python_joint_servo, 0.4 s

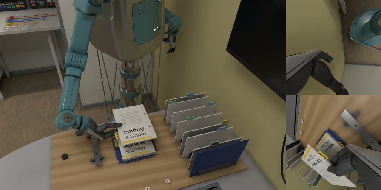R joints -12 15 44 69 78 -92 65, 273 -377 873, 57 82 11, 8 8 -99, 0, tips 15 39 124, 20 53 125, 4 53 125. L joints -46 22 -4 133 1 -103 24, 15 319 888, -80 14 -59, -60 -29 74, 96, tips 15 12 123, 21 -106 124, 4 -106 125. Torso joints 456. Base. Camera 728 -795 1592, -47 59 -66, 77 63 2
right.servo_j([-0.204, 0.258, 0.765, 1.209, 1.364, -1.599, 1.135])
right.gripper.move(0.000)
right.move_thumb(0.015, 0.039, 0.124)
right.move_index(0.020, 0.053, 0.125)
right.move_middle(0.004, 0.053, 0.125)
left.servo_j([-0.801, 0.385, -0.062, 2.327, 0.012, -1.803, 0.414])
left.gripper.move(0.096)
left.move_thumb(0.015, 0.012, 0.123)
left.move_index(0.021, -0.106, 0.124)
left.move_middle(0.004, -0.106, 0.125)
torso.move(0.456)
base.move(0.000, 0.000, 0.000)

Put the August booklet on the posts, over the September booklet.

right.servo_j([-0.197, 0.262, 0.762, 1.189, 1.364, -1.597, 1.123])
right.move_thumb(0.016, 0.055, 0.117)
right.move_index(0.020, 0.044, 0.122)
right.move_middle(0.005, 0.049, 0.123)
